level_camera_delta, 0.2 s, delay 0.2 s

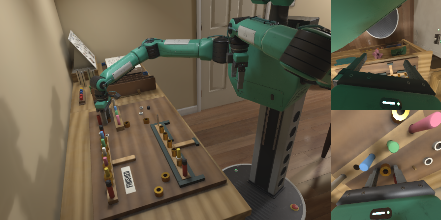R -368 638 1061, 0 100 -1, -10 -1 -100, 46. L 266 384 881, 1 100 1, -6 1 -100, 110. Base. Camera 678, -4 50 87, 100 8 0

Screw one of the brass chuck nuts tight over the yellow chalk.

R500504500500499500475 L500500500 B500500500
